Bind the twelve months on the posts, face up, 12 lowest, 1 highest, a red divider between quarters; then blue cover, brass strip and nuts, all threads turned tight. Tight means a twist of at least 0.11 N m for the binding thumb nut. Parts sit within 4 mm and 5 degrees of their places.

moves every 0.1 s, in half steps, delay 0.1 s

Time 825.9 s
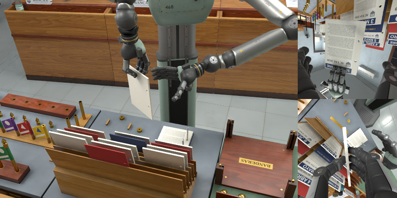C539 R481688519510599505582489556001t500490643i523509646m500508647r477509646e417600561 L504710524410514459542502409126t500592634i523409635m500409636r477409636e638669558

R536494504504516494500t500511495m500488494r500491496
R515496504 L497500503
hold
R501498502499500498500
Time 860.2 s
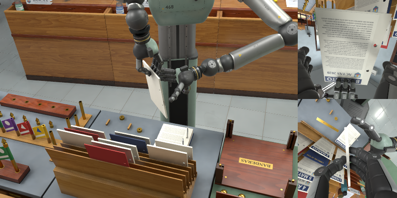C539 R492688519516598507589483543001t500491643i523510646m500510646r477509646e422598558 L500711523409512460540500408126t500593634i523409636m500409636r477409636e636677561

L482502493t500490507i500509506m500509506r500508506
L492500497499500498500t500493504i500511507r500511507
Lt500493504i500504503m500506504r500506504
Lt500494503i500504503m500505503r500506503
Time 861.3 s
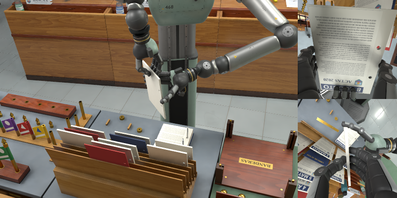C539 R492688519516598508589483543001t500491644i523510646m500509646r477509646e422598558 L495712520409513460540500408126t500582640i523419643m500420643r477420643e632677559

Le491476480
Rt500510496i500491496 L499498503e489472479
R501500502t500505498i500496498m500496498r500495498 L499500503e492484486
R502502504t500499500i500501500m500501500r500501500 L502502504e497502499
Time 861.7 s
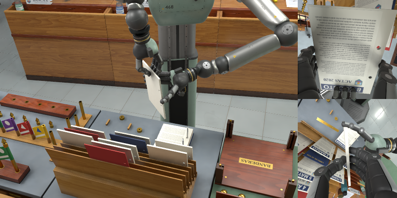C539 R492688519516598508589483543001t500491644i523510646m500510646r477509646e422598558 L495712520409513460540500408126t500582640i523420643m500420643r477420643e630673555

R502498504 L502502504e502506504
R501490502i500501500m500501500r500501500 L502500504500500500500e499504503
R498474501t500499500m500501500 L503508503507496495500
R496454500t500499500i500501500m500502500r500501500 L508520503514492487500
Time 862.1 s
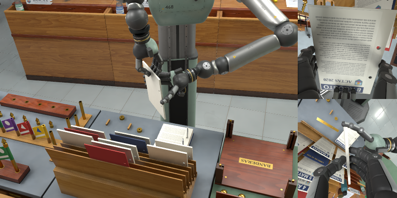C539 R492687519516598508589483543005t500489644i523512646m500511646r477511647e422598558 L495713521409514460540500408126t500582640i523420643m500420643r477420643e631674556

R500464489497494503500t500494500i500505500m500505500r500506500 L512534503524486479500
R511498474492486508500t500492500i500507500m500507500r500508500 L515550504531482471500
R521538452489476511500t500492501i500506501 L517558504538480466500
R530568433485468515500e579506447 L520562500539478464500
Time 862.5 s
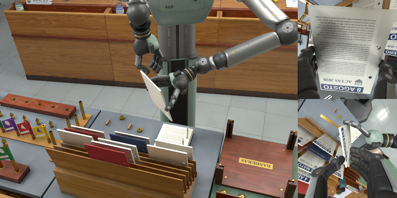C539 R493685513511599504585489552017t500483644i523517646m500517646r477517647e428595555 L499724521421541456553511416126t500582640i523420643m500420643r477420643e630670553

R535586420481462517500e594516440 L520562500539478464500
R537590419479458518500i500501500e595528442 L520562502541478463500
R537590419479458518500e595536447 L520562502540476461500
R536586422478460516500t500499500e587554450 L519560503538476462500
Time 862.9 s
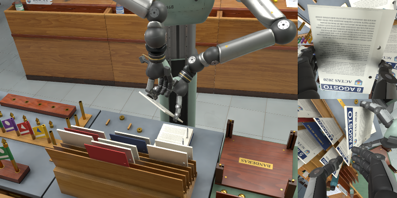C539 R499702497499600494569505573021t500480645i523518647m500519646r477519647e443598546 L503737521440569459568518429126t500582640i523420643m500420643r477420643e623666548

R536588422478458516500e580570453 L519562503541478463500
R534588422479460518500 L518564501543478462500
R532580432480466515500e567570469 L518564501543476462500
R524570450485474511500e543568477 L518564501541476463500
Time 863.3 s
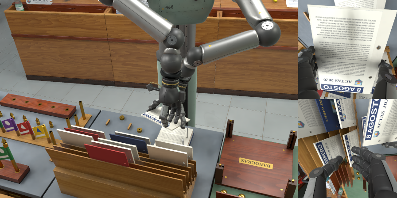C539 R506721480491597479543523587022t500480645i523519646m500519646r477519647e461611536 L507751521467591475583516446126t500582640i523420643m500420643r477420643e605663541

R514562477490484507500 L519562503539478464500e397500492
R508556499494492502500 L515556504534480468500e399500497
R504546509e501548491 L510538502525486476500e424506504
R504534509e491546493 L506520504513492486500
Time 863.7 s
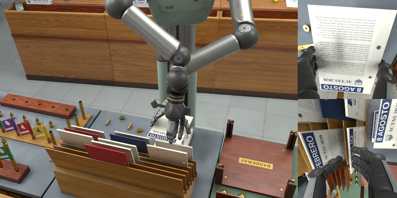C539 R509735475489596473532530590022t500479645i523519646m500519646r477519647e468622533 L511764521493600498593506464126t500582640i523420643m500420643r477420643e584664539

R503518507 L505506502506496493500
hold
hold
R501498502
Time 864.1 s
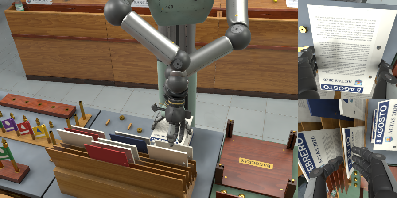C539 R509739476489595472533530590022t500479645i523519646m500519646r477519647e467628532 L512766521497600503594504467126t500582640i523420643m500420643r477420643e578665540

L501498502
R499500503 L501500502502500499500
R501504502e499518498 L501502502504500500500
R501506502e497522497 L501504502504502500500e491494499
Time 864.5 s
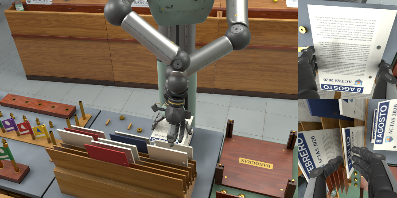C539 R509739476489595472533530590022t500479645i523519646m500519646r477519647e466629532 L512767521497600504594504467126t500582640i523420643m500420643r477420643e577665540

R503508501e497520499 L501506502
R503508501e504518498 L501506502
R502510504 L502510504
R502510504 L502510504
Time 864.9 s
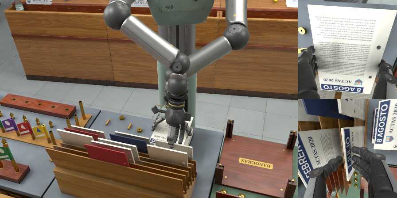C539 R509741475489595472533530590022t500479645i523519646m500519646r477519647e466632531 L512769521497600505594504466126t500582640i523420643m500420643r477420643e576665540

R503510501 L503508503
R503508501 L503506501
R501508502499500498500 L501504502r500512505
R501506502 L499502503
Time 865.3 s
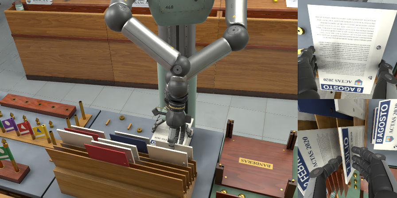C539 R509744475489596472533530590022t500479645i523519646m500519646r477519647e466634531 L512771521497600505594504466126t500582640i523420643m500420643r477420643e576666541

hold
hold
hold
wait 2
L503496503
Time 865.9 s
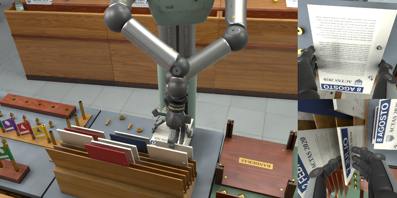C539 R509744475490596472533530590022t500479645i523519646m500519646r477519647e466634531 L512771521497600505594504466126t500582640i523420643m500420643r477420643e575667541

hold
L501496502
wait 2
Rt500502500i500499500r500498500 L501508502
Rt500505500i500495500m500496501r500495500 L501522502
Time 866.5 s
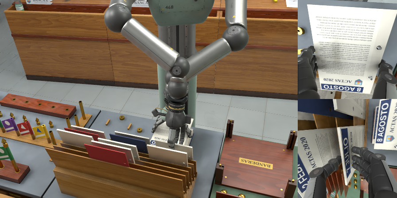C539 R509744475490596472533530590022t500479645i523519646m500519646r477519647e466634531 L512771521497600505594504466126t500582640i523420643m500420643r477420643e575667541

L502540504
Rt500505500i500495500m500496500r500495500 L502552504t500483507i500509504m500506503
Rt500505500i500495500m500494500r500495500 L503548503
Rt500505500i500495500m500494500r500495500 L501534502t500488505i500506502m500505502r500508503
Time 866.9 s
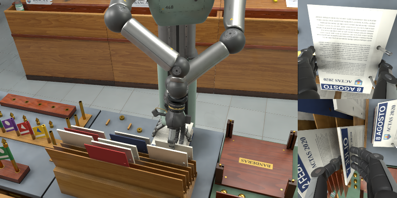C539 R509744475490596472533530590014t500484645i523514647m500515647r477514647e466634531 L512779521497600505594504466126t500582640i523420643m500420643r477420643e573671543

Rt500505500i500495500r500495500 L501520502t500496502i500502501m500502501r500503501
Rt500500499i500495500m500494500r500499500 L501512502t500501500i500500499m500500499r500499500
Rt500505498i500498499m500497499r500497499 Lt500501500i500499500m500499500r500499500
Rt500512494i500495497m500495497r500494497 Lt500500499i500499499m500499499r500499499
